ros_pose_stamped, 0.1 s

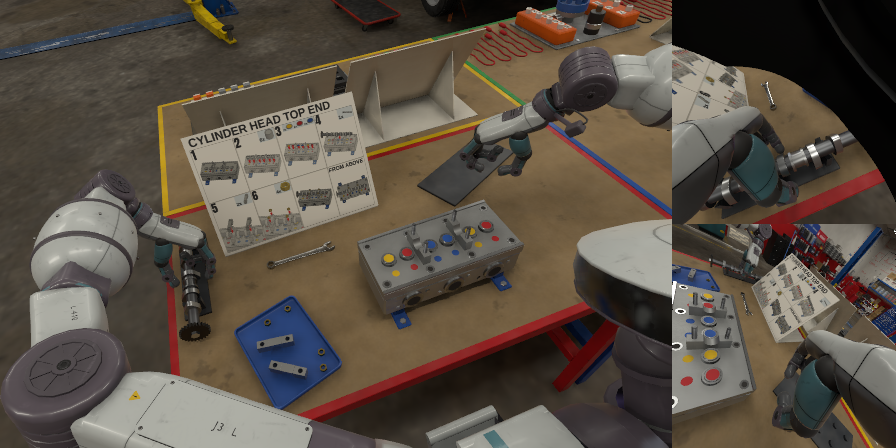R 637 -161 160, 0 0 -100, 69 73 -1, 13, tips 24 35 134, 26 82 135, 9 55 92. L 722 545 36, -25 14 -96, 0 99 15, 35, tips 22 -20 153, 21 -96 154, 8 -55 93. Base. Camera 98 337 752, 66 -16 -73, -33 -94 -9
right_pose: {position: {x: 0.6365, y: -0.1612, z: 0.1599}, orientation: {x: -0.369, y: -0.929, z: 0.003, w: 0.000}}
right_gripper: {position: 0.0133}
right_thumb: {thumb_x: 0.0235, thumb_y: 0.0346, thumb_z: 0.1335}
right_index: {index_x: 0.0259, index_y: 0.0820, index_z: 0.1355}
right_middle: {middle_x: 0.0085, middle_y: 0.0545, middle_z: 0.0923}
left_pose: {position: {x: 0.7225, y: 0.5446, z: 0.0363}, orientation: {x: 0.011, y: -0.990, z: -0.073, w: 0.123}}
left_gripper: {position: 0.0350}
left_thumb: {thumb_x: 0.0217, thumb_y: -0.0197, thumb_z: 0.1532}
left_index: {index_x: 0.0214, index_y: -0.0956, index_z: 0.1544}
left_middle: {middle_x: 0.0084, middle_y: -0.0546, middle_z: 0.0930}
base: {forward: 0.0000, left: 0.0000, turn_left: 0.000}

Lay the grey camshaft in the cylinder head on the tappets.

right_pose: {position: {x: 0.6363, y: -0.1614, z: 0.1601}, orientation: {x: -0.369, y: -0.929, z: 0.003, w: 0.000}}
right_thumb: {thumb_x: 0.0236, thumb_y: 0.0342, thumb_z: 0.1335}
right_index: {index_x: 0.0255, index_y: 0.0827, index_z: 0.1354}
right_middle: {middle_x: 0.0085, middle_y: 0.0547, middle_z: 0.0920}
left_pose: {position: {x: 0.7224, y: 0.5446, z: 0.0364}, orientation: {x: 0.011, y: -0.990, z: -0.073, w: 0.123}}
left_gripper: {position: 0.0300}
left_thumb: {thumb_x: 0.0217, thumb_y: -0.0237, thumb_z: 0.1532}
left_index: {index_x: 0.0224, index_y: -0.0916, index_z: 0.1544}
left_middle: {middle_x: 0.0084, middle_y: -0.0546, middle_z: 0.0924}
